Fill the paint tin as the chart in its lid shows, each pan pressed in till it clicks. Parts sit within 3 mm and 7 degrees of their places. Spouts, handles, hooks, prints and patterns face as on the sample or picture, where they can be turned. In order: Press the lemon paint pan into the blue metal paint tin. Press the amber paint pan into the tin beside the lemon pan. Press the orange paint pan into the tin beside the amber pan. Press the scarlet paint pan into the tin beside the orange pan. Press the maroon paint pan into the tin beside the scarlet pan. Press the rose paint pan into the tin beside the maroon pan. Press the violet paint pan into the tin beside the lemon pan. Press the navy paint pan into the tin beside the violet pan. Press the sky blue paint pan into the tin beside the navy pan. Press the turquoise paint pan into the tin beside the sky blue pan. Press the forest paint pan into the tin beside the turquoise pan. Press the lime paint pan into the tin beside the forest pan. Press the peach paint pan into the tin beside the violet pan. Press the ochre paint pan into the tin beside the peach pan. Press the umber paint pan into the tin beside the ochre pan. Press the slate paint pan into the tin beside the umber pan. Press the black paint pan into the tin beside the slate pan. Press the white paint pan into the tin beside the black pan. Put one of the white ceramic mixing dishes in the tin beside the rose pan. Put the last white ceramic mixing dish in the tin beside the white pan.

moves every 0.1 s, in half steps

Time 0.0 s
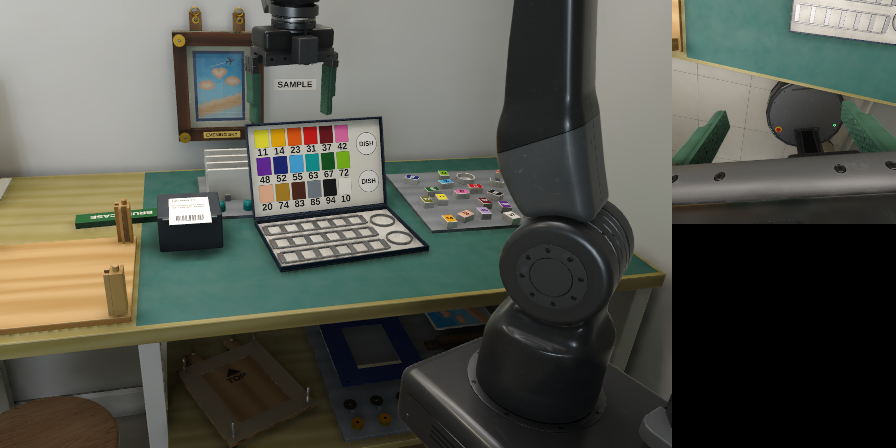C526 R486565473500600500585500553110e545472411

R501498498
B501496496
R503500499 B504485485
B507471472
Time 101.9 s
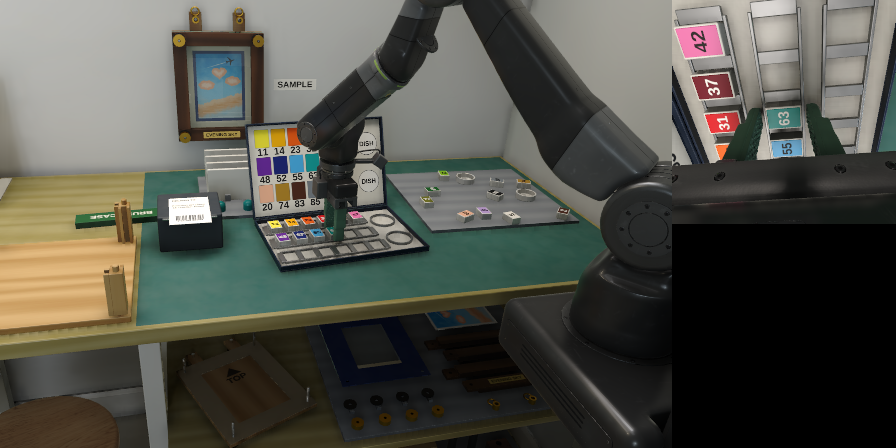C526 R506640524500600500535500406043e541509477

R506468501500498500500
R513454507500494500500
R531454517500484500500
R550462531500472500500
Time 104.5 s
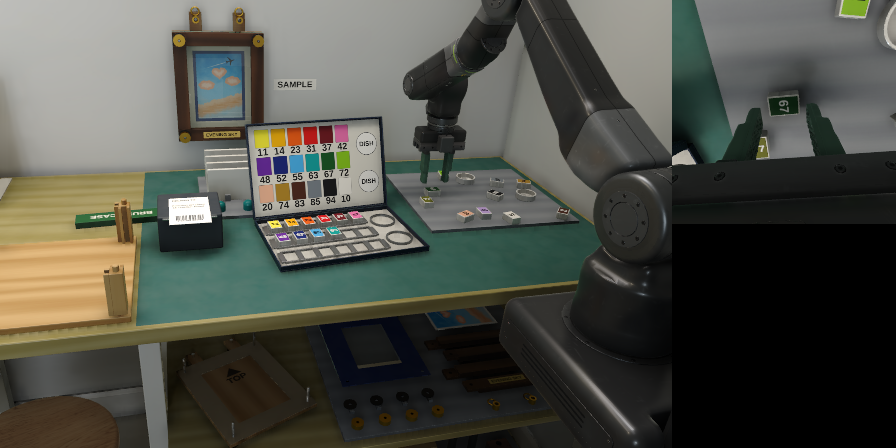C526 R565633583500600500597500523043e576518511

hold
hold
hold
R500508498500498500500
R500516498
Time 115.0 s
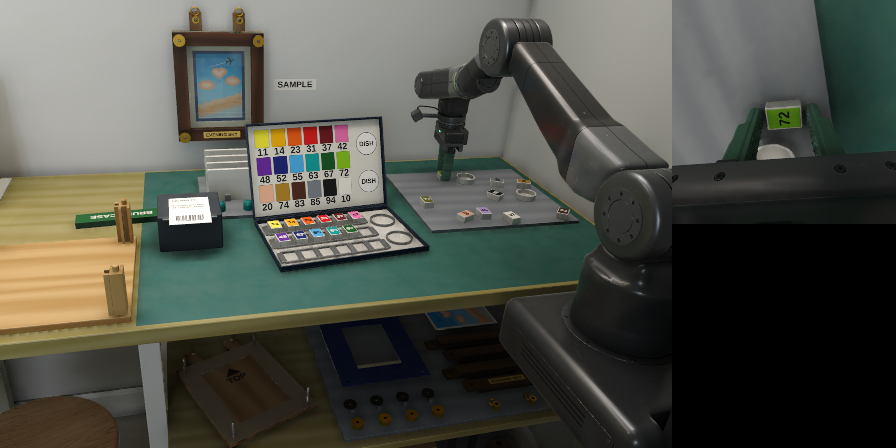C526 R576640610500600500493500600043e582544526

hold
R500498498500500500490
R500498498500500500490
R500498498500500500490
R500492498
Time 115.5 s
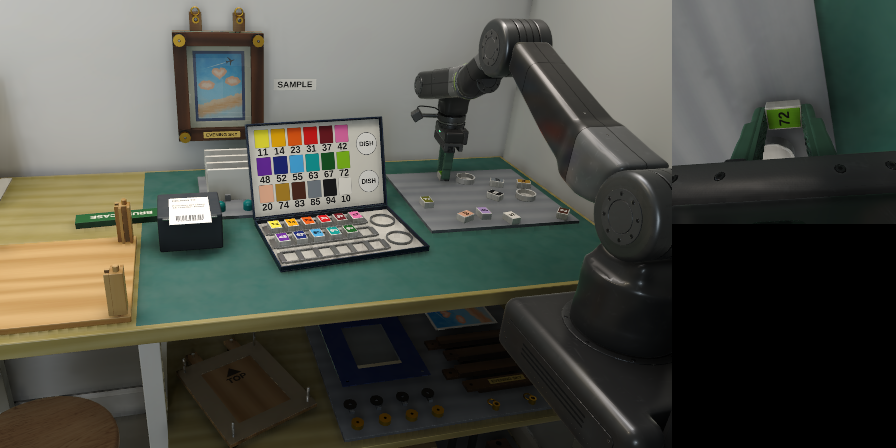C526 R576640610500600500493500600033e582544526

R500486498
R499470494502504500500
R495458487500510500500
R486454472500524500500
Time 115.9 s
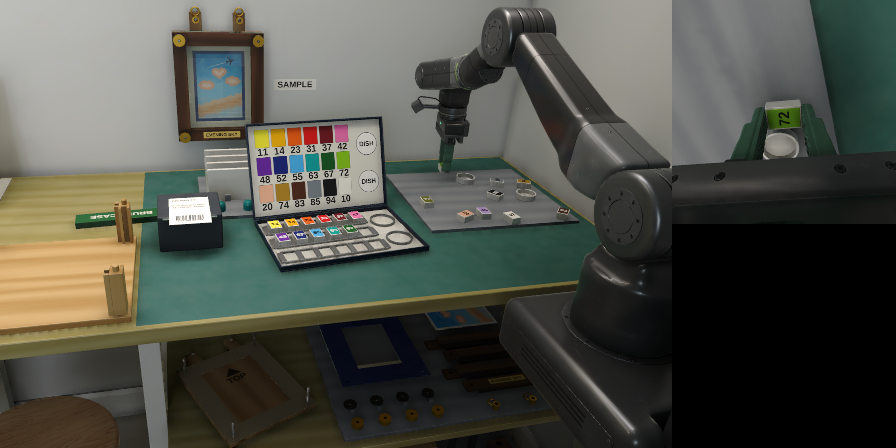C526 R576633609500600500499500600033e582539524

R477466454500540500500
R467478434500560500500
R457490417500578500500
R451496407500588500500
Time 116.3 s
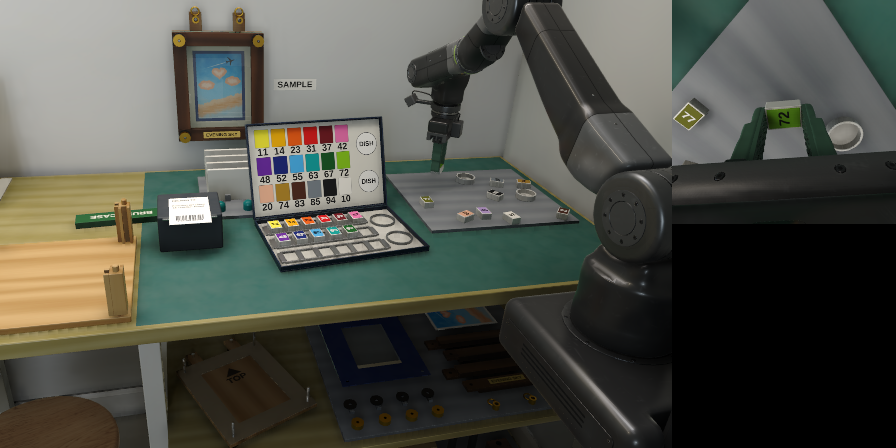C526 R567629593500600501547499588033e578524516

R447498405498592500500
R445500404498592502500
R445500404500594502500
R443498406500594500500
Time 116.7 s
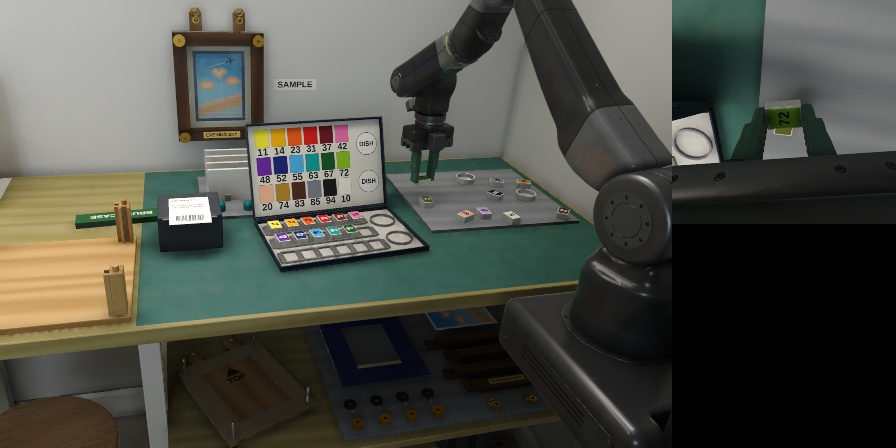C526 R555630572500600501593500536033e572512504

R440498407498594500500
R440498409498594500500
R439498411500594500500
R435504412500594502500
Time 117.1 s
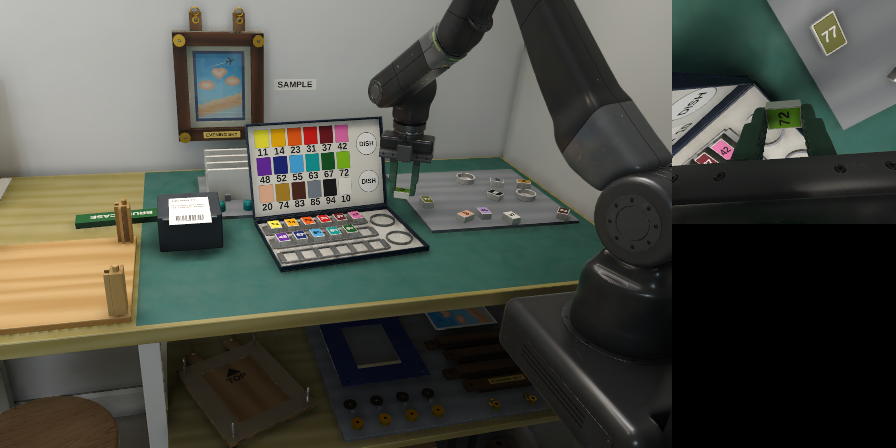C526 R541630553501600500594499466033e564505493

R435508414500592502500
R436514419500590500500
R437518423500584500500
R448518438500570502500
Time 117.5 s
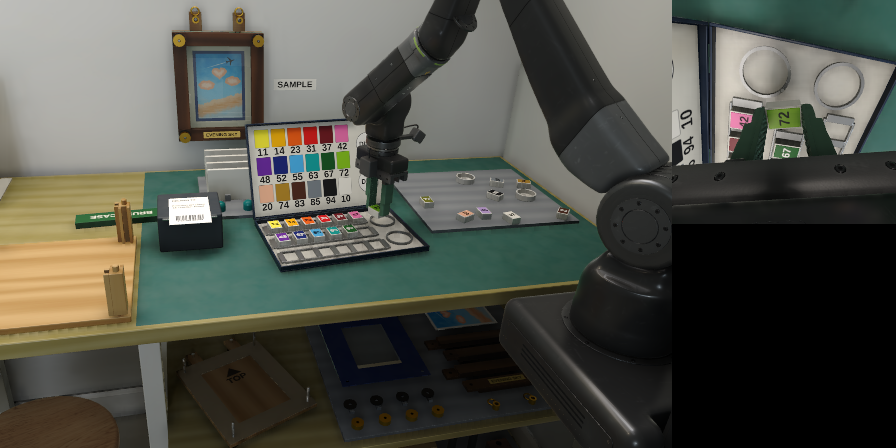C526 R527633535501600500554500416033e555503484

R463516455500552502500
R479510475500532500500
R490504488500516500500
hold
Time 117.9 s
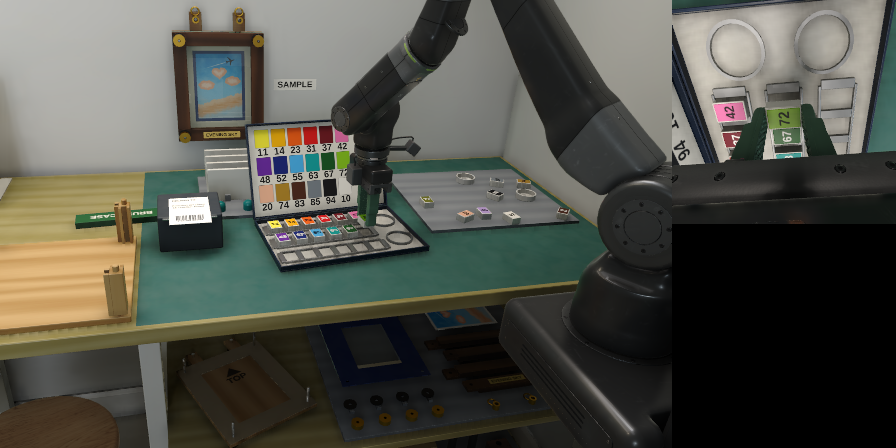C526 R522635531500600500535500406033e551504481

hold
R502498498
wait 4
R504498499
hold
hold
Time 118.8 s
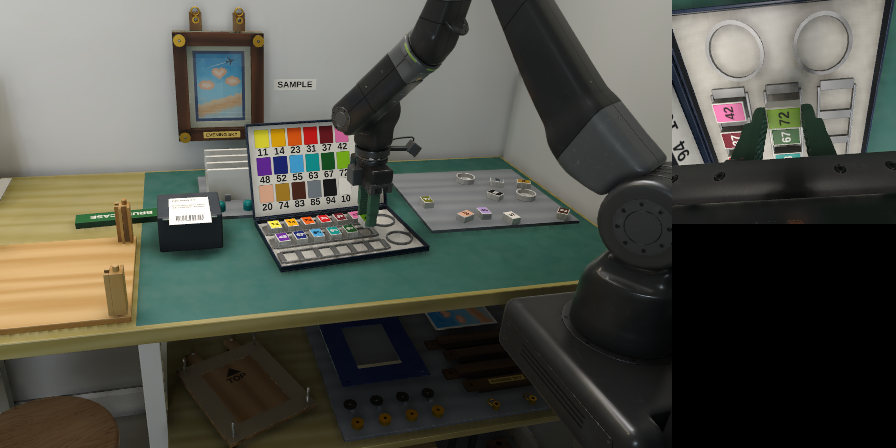C526 R523635531500600500535500406033e551503481

hold
R502504500
R502510500
R502514498
R502514498
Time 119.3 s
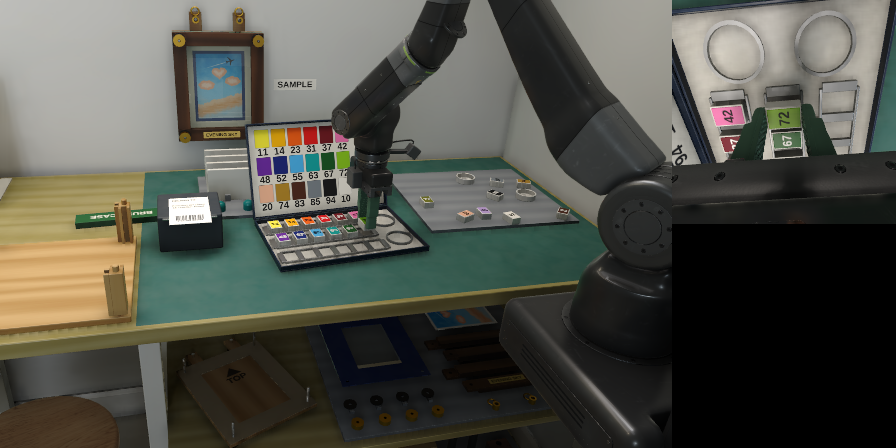C526 R523638531500600500535500406033e550505482

R502514498
R502514498
R502516498
R502518498
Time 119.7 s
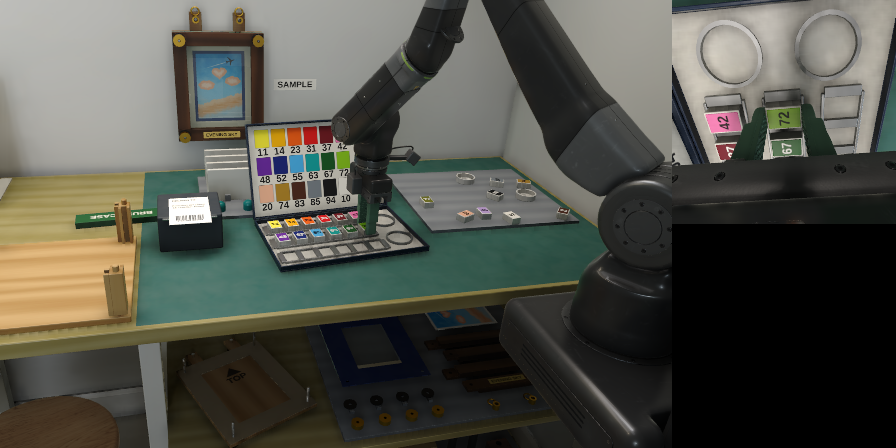C526 R523640531500600500535500406033e549507483

R502526500500502500500
R502534498
hold
R502534498
hold
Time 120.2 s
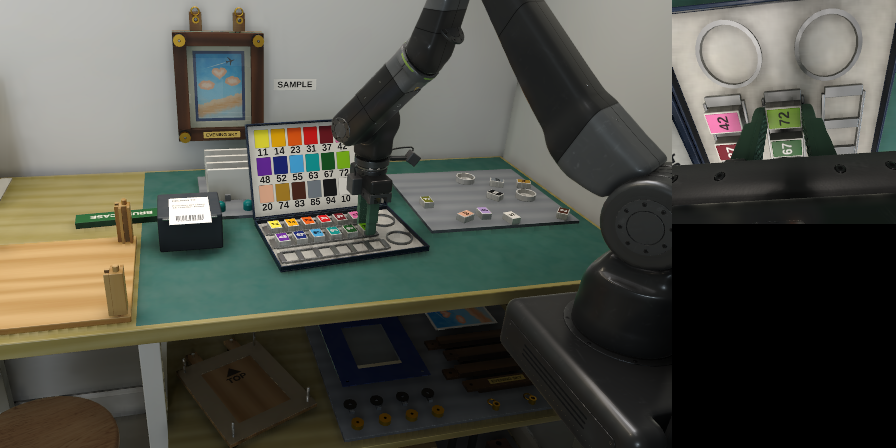C526 R523641531500600500535500406033e548507483

hold
R502516498
R502502498500500500510
R502498498
hold
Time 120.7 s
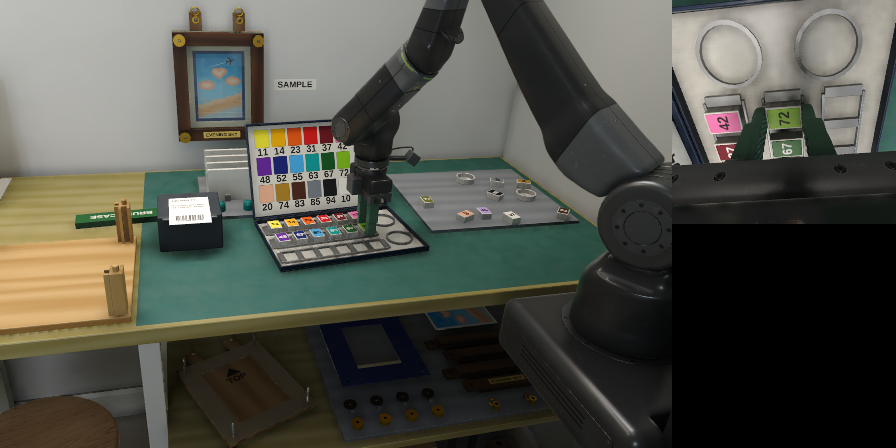C526 R523641531500600500535500406033e549507483

hold
hold
hold
hold
R502492498
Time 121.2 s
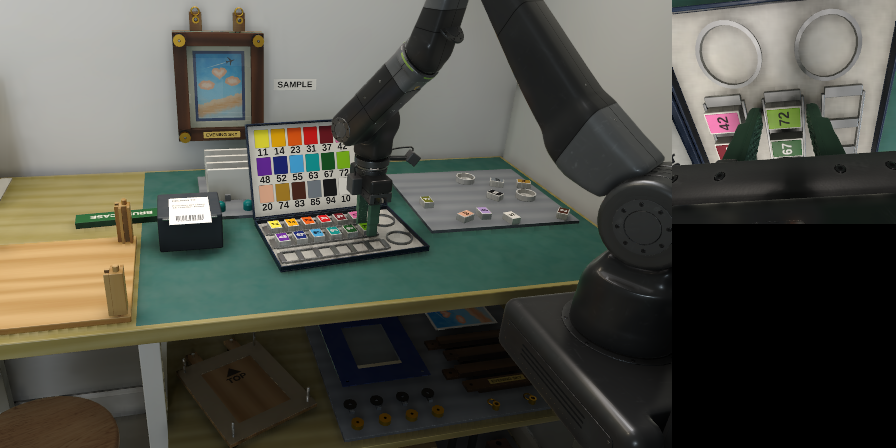C526 R523641531500600500535500406043e549507483

R502484500
R506468501500504500500
R516456503500508500500
R537456510500520500500
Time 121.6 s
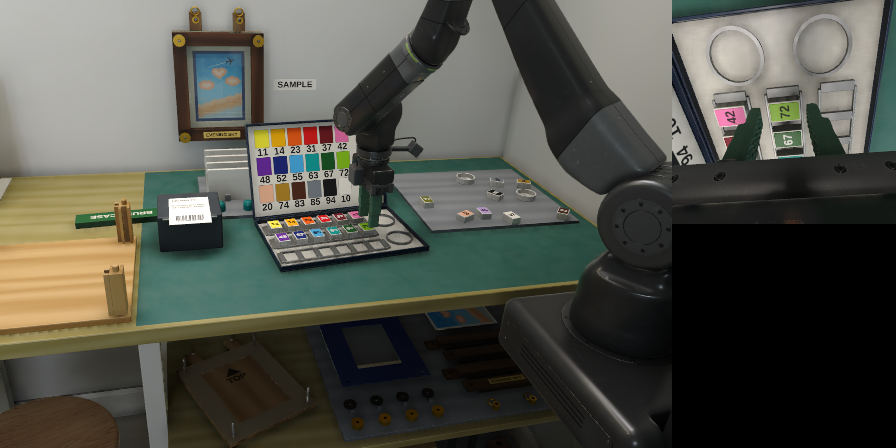C526 R524634531500600500532500405043e552503481

R559464519500536500500
R587478531500554500500
R608492538500568500500
R622500543500576500500
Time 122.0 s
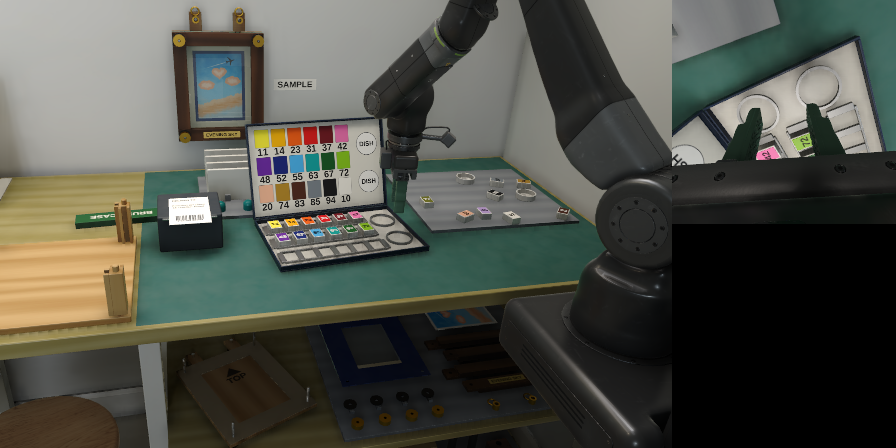C526 R542629538500600500494500400043e563498484

R626504542500580500500
R624508541500578500500
R617512538500572498500
R596514531500560498500
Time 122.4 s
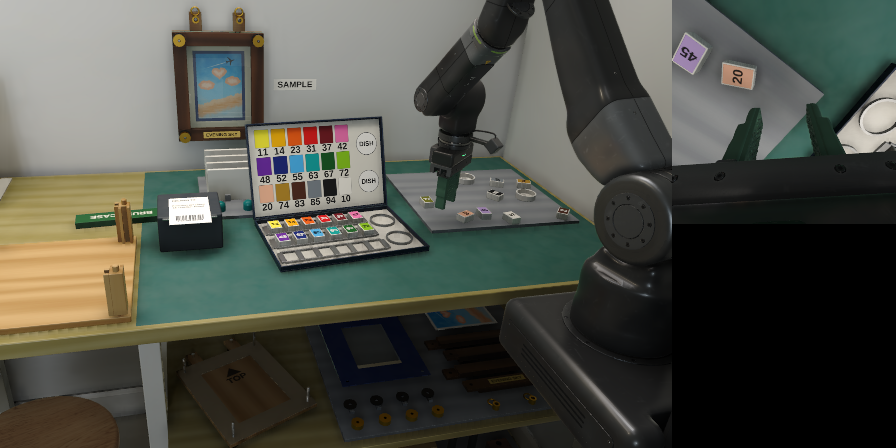C526 R569631547500600500439500421043e576498493

R571512524500544498500
R542506515500526500500
R519502506502512500500
hold
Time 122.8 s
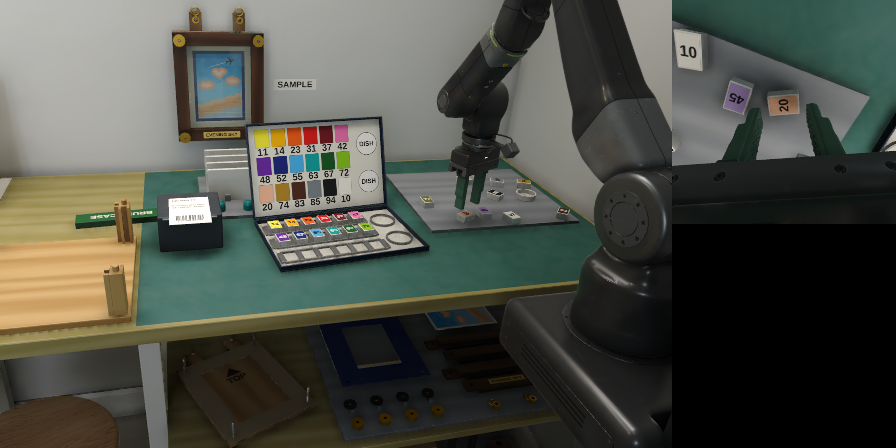C526 R579633551499600500423499436043e582499497

R500498498500500498500
R500498498
hold
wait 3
R498500498
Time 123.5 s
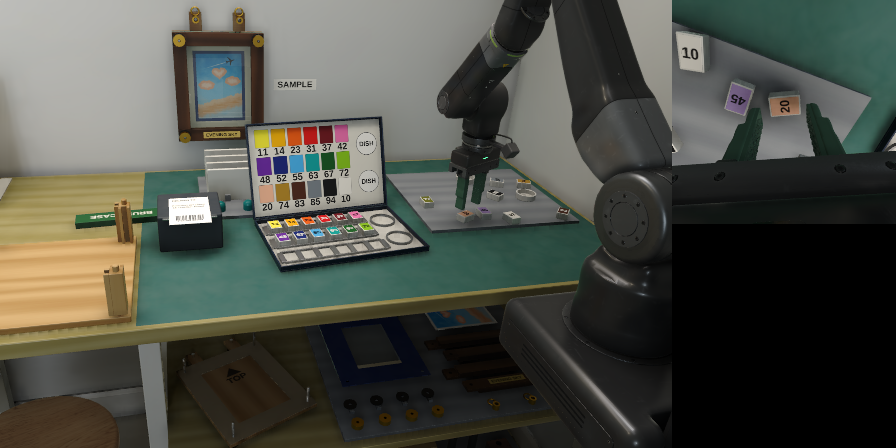C526 R579633551500600500422500437043e582499496

hold
hold
hold
R500508498
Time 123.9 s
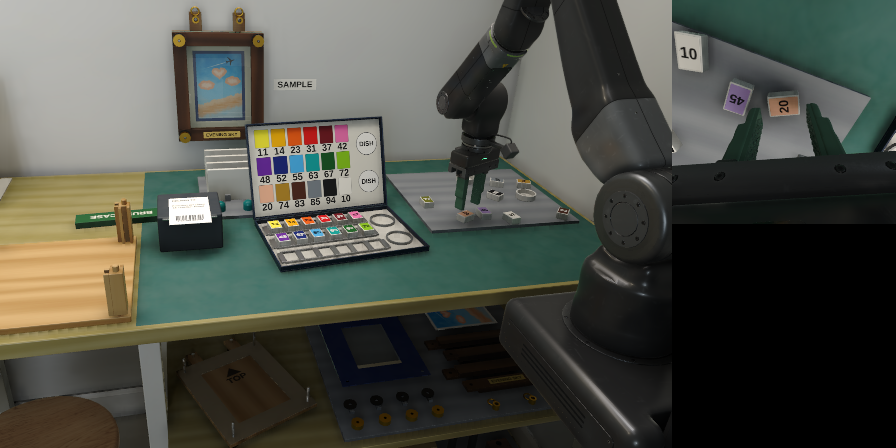C526 R579633551500600500422500437043e582499497

R502516498
R502522498
R500524498
R500520498
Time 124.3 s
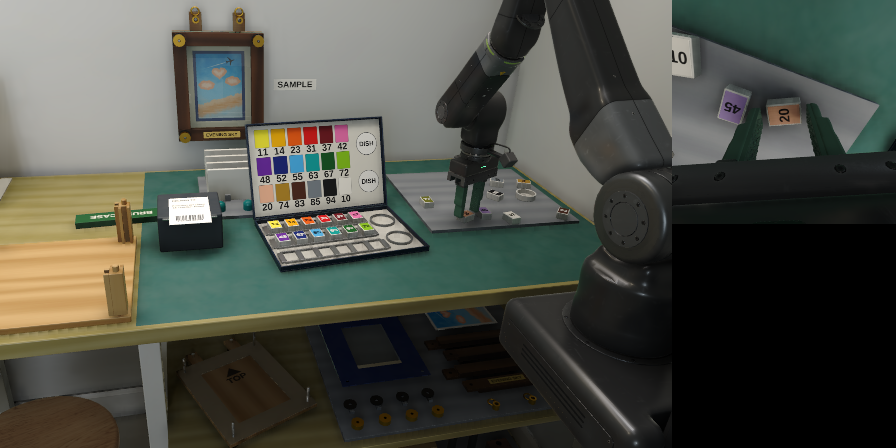C526 R579639551500600500422500437043e581502499

R500512500500500500460
R500506498500500500460
R500500498500500500460
hold
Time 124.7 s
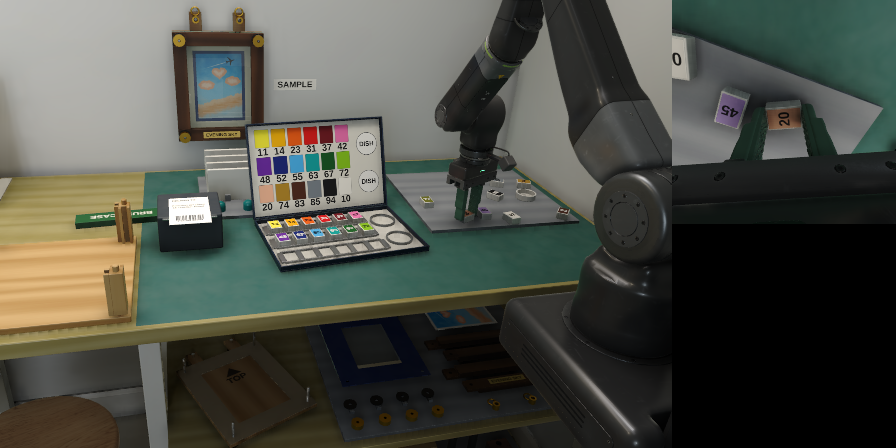C526 R579640551500600500422500437033e580503500

R500498498500500500467
hold
R500498498
R500494500
R500486500
R497470495502498500500
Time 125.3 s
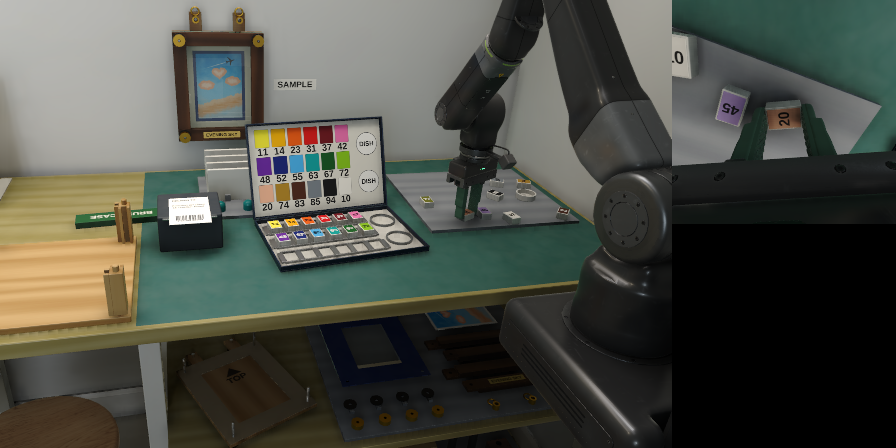C526 R579639551500600500422500437033e580503500

R492458492502496500500
R473458484500490500500
R453466473498482500500
R428478462500472500500
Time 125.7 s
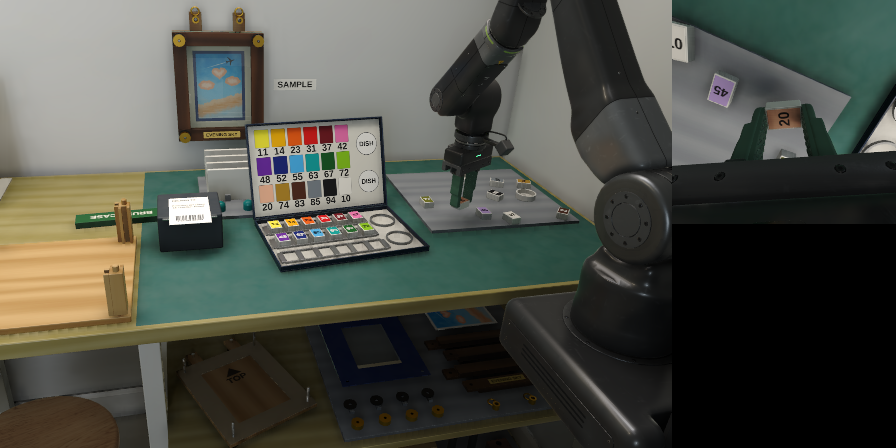C526 R575631548500600500426500433033e579497493

R411492450500466500500
R401498446500462500500
R397498445500460502500
R396498443500460502500
